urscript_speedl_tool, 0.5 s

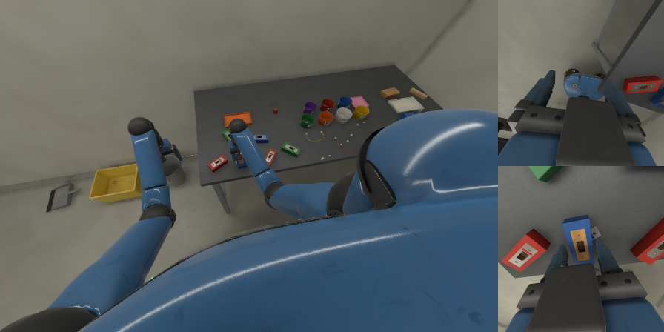R -46 745 473, 0 100 0, 98 0 21, 55. L -375 664 397, 0 100 0, 92 0 40, 94. Camera 788, 0 87 49, 100 0 0

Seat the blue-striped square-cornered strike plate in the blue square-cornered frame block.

speedl(in_tool([0.001, -0.001, 0.029, 0.00, 0.00, 0.00]), a=5) # right
rq_move(105) # right
speedl(in_tool([0.000, 0.000, 0.000, 0.00, 0.00, 0.00]), a=5) # left
rq_move(0) # left
